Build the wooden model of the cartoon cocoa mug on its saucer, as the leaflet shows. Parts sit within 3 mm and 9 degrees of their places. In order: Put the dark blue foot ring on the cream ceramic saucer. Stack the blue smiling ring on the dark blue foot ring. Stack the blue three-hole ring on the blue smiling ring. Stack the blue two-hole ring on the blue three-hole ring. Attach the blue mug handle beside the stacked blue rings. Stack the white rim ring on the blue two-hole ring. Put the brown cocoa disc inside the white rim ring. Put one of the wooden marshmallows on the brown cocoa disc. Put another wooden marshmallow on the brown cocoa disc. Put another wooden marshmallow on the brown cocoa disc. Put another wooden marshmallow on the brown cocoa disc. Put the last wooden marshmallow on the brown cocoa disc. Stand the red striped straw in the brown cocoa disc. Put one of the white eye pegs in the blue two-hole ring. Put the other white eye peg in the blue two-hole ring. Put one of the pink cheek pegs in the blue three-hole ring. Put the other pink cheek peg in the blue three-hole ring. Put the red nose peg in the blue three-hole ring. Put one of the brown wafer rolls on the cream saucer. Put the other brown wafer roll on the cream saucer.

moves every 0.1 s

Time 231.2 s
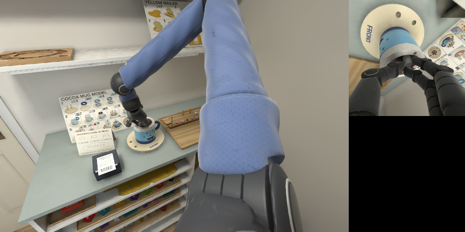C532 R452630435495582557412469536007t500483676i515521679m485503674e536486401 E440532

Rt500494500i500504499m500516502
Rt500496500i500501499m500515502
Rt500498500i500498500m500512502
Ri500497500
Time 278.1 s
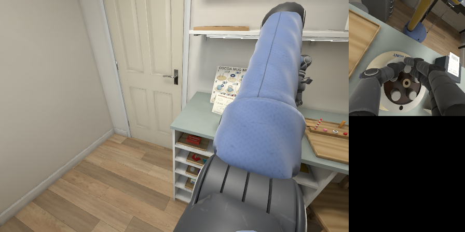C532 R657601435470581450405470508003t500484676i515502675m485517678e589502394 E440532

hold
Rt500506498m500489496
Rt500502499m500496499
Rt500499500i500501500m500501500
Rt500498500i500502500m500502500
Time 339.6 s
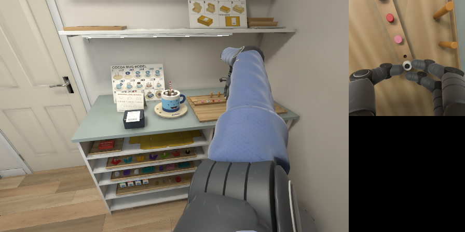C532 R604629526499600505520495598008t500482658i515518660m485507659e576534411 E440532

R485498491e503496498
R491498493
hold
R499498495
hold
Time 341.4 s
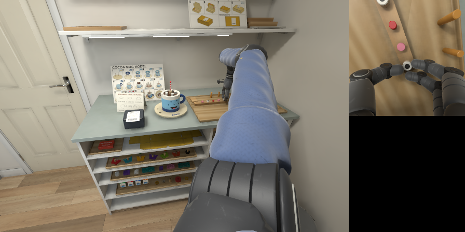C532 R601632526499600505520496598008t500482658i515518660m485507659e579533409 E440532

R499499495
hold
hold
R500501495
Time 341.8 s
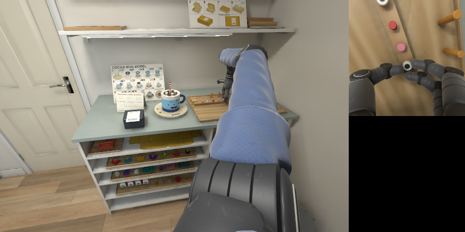C532 R601632525499600505520496598008t500482658i515518660m485507659e579533409 E440532

R500503495t500501500i500499500
R502502496500500498500t500499500i500501500
R503500497499500496500t500498500i500502500m500502500
R501499497t500496500i500503500m500504500
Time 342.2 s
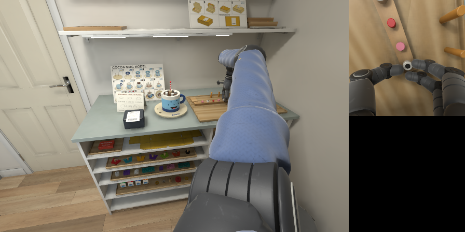C532 R601633526502600504520496598010t500481658i515519661m485507659e576533410 E440532

R499499497t500495500i500504500m500505500
R500500496t500497500m500507500
Rt500499500i500500499m500510500
hold
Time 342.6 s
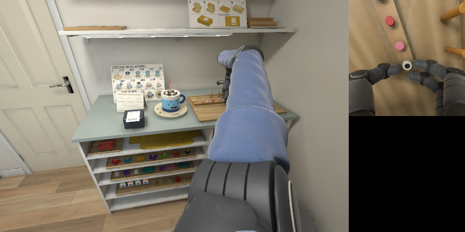C532 R602634526502600503520496598019t500477658i515523660m485515659e576534411 E440532

R499498496i500498500m500505501
Rm500502501
Ri500499500
Rt500501501
R500499495
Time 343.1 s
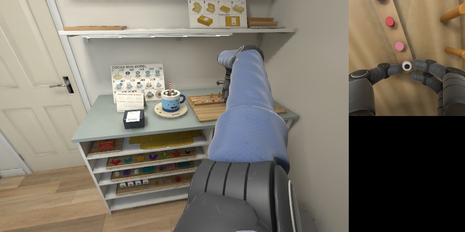C532 R602634526502600503520496598020t500478658i515521660m485520660e576534411 E440532

R500500495
R499500495
hold
Rt500499500
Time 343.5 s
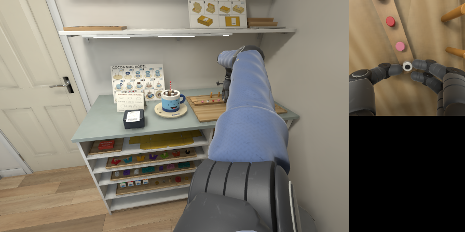C532 R601635526502600503520496598019t500479658i515521660m485520660e576534411 E440532

hold
Rt500503500i500496500m500496500
Rt500504501i500495500m500495500
Rm500495500
Rt500498500i500501500m500495500
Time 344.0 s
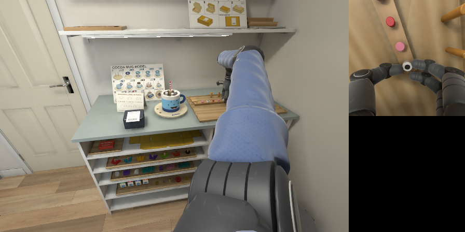C532 R601634526502600503520496598014t500481659i515519660m485516660e576534411 E440532

Rm500495500
Rt500498500m500495500
Rm500495500
Rm500495500
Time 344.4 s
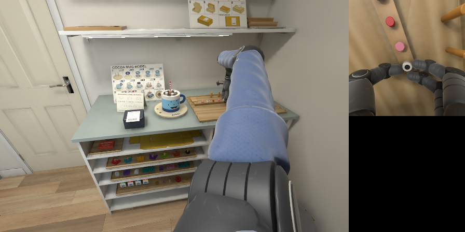C532 R601635526502600503520496598013t500479658i515519660m485510660e576534411 E440532

Rt500502500i500499500m500500499
Rt500503499i500497499
Rm500501499
Rt500503499m500499499
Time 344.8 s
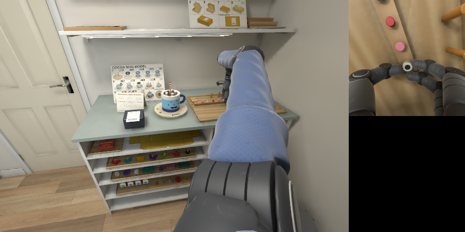C532 R601635526502600503520496598011t500481658i515519659m485509659e576534411 E440532

Rm500499500
Rt500502500
Ri500497500m500499500
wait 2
R500494495
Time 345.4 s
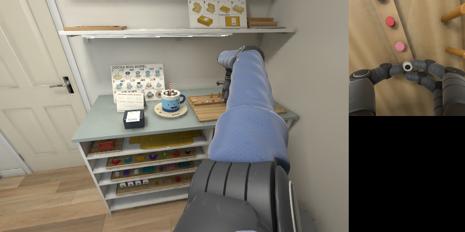C532 R601635526502600504520496598009t500481658i515519660m485508659e576534411 E440532

R500490495
R500488496t500503499i500496498m500499500
R500487496
R499485496
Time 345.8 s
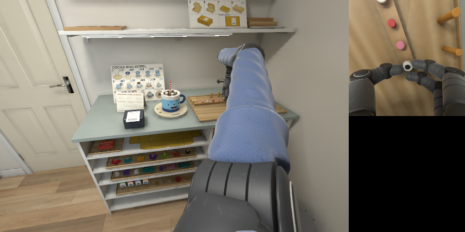C532 R602631526502600504520496598009t500482658i515519660m485507659e576532410 E440532

R499484495
R500489495
hold
R500498496
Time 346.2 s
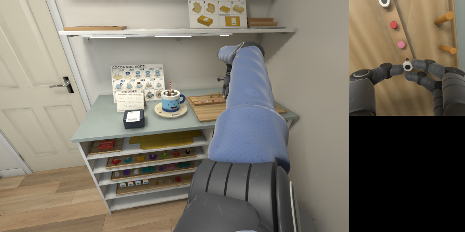C532 R602627526502600503520496598009t500482658i515519660m485507659e575530410 E440532

hold
hold
hold
R498488495501499500500
R497479494502497500500
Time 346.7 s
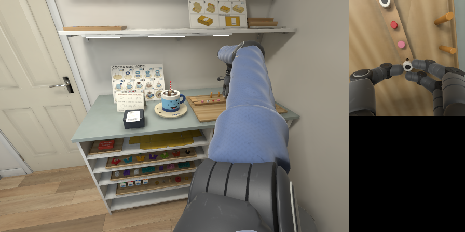C532 R601625525503600504519496598009t500482658i515519660m485507659e576529410 E440532

R494478493502495500500
R494485491502494499500
R493488492502494499500e508501497
R493489492502493500500e507500498
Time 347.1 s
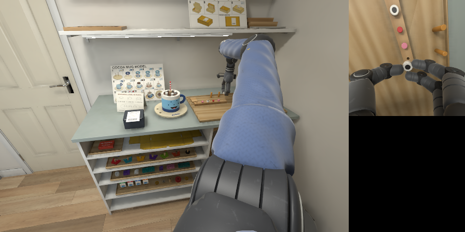C532 R599618525503600508511492599009t500482658i515519660m485507659e582525406 E440532

R493488493501493500500
R493487493502493500500
R493487493502494500500
R493488493502494500500e505492494
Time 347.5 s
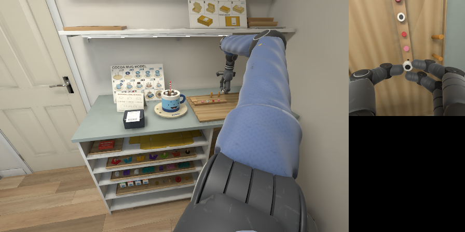C532 R597614523502599511501489599009t500482658i515519660m485507659e588521402 E440532

R492488493503493499500e506488493
R490487492504490499500e510486489
R489487492504487499500e510484487
R489486492505487498500e509481487
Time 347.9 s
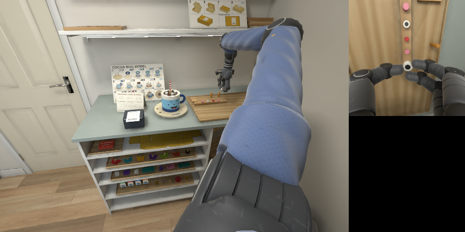C532 R593609521502599516486485598009t500482658i515519660m485507659e594511395 E440532

R488487492505487498500e507480486
R487488491505486499500e505480487
R482486489507480497500e510478481
R474482485511471494500e518474472
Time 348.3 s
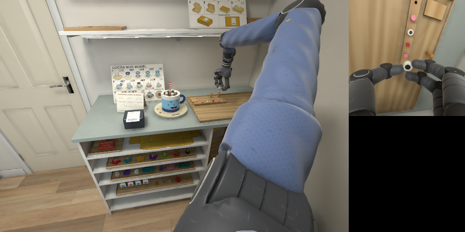C532 R586605518501597524463478590009t500482658i515519660m485507659e599499386 E440532

R468480481513466491500
R467481480514465489500
R467486481514465487500
R468489482513466486500
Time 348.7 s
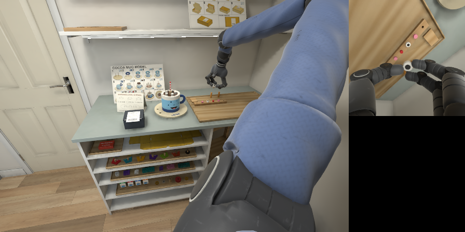C532 R572598510500590543420474554009t500482658i515519660m485507659e606486372 E440532

R467490482513467484500e507486481
R467491481514468483500
R467492481514469481500
R468493481515470479500
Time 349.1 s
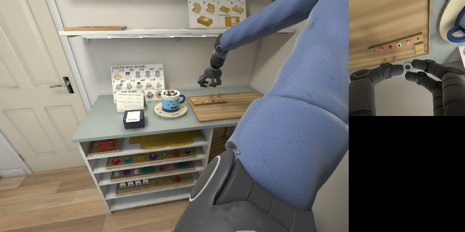C532 R558595503497580560400492506009t500482658i515519660m485507659e606476363 E440532

R467495481515472478500
R467497481515473477500
R467498482514474475500
R468499482515476474500
